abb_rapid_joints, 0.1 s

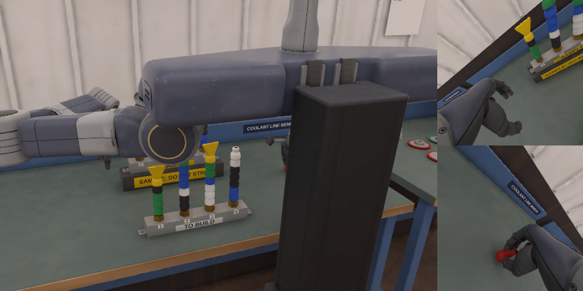R joints 50 66 -102 61 29 -40 55, 640 -385 888, 8 -18 -98, 96 -24 12, 13, tips 15 29 124, 23 56 126, 7 57 126, -10 40 64, -21 39 58. L joints 65 86 -96 99 56 -59 52, 542 309 1051, 0 0 -100, -99 -15 0, 60, tips 15 -9 124, 24 -85 126, 6 -85 126, -10 -41 65, -21 -39 59. Torso joints 684. Base. Camera -546 363 1555, 86 -33 -40, -35 -94 2
T_ROB_R: MoveAbsJ [50.0,65.8,-101.8,60.5,28.9,-40.1,55.1], vmax, fine, tool0;
T_ROB_R: g_MoveTo 12.5;
T_ROB_R: Set_thumb [15.4,29.0,123.9];
T_ROB_R: Set_index [23.4,56.4,125.6];
T_ROB_R: Set_middle [6.7,56.5,125.5];
T_ROB_R: Set_ring [-10.0,40.2,64.3];
T_ROB_R: Set_little [-21.2,39.1,58.2];
T_ROB_L: MoveAbsJ [65.5,85.5,-95.8,99.0,56.1,-59.0,51.8], vmax, fine, tool0;
T_ROB_L: g_MoveTo 60.4;
T_ROB_L: Set_thumb [14.9,-9.4,124.1];
T_ROB_L: Set_index [24.1,-85.0,125.8];
T_ROB_L: Set_middle [6.5,-84.6,125.5];
T_ROB_L: Set_ring [-9.5,-40.7,65.5];
T_ROB_L: Set_little [-21.3,-39.4,59.3];
Set_torso [684.0];
Set_base [0.0,0.0,0.0];

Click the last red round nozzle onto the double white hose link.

T_ROB_R: MoveAbsJ [52.4,68.9,-102.0,67.6,30.8,-44.1,54.9], vmax, fine, tool0;
T_ROB_R: g_MoveTo 0.2;
T_ROB_R: Set_thumb [15.4,38.0,121.9];
T_ROB_R: Set_index [22.4,51.4,123.5];
T_ROB_R: Set_middle [6.4,52.4,124.0];
T_ROB_R: Set_ring [-10.0,40.2,61.3];
T_ROB_R: Set_little [-20.6,38.9,56.0];
T_ROB_L: MoveAbsJ [65.6,85.6,-95.8,99.1,56.1,-59.0,51.8], vmax, fine, tool0;
T_ROB_L: g_MoveTo 60.8;
T_ROB_L: Set_thumb [14.6,-9.0,124.3];
T_ROB_L: Set_index [24.2,-85.1,125.5];
T_ROB_L: Set_middle [6.4,-84.3,125.3];
T_ROB_L: Set_ring [-9.5,-40.7,65.6];
T_ROB_L: Set_little [-21.1,-39.4,59.0];
Set_base [0.0,-0.1,0.0];
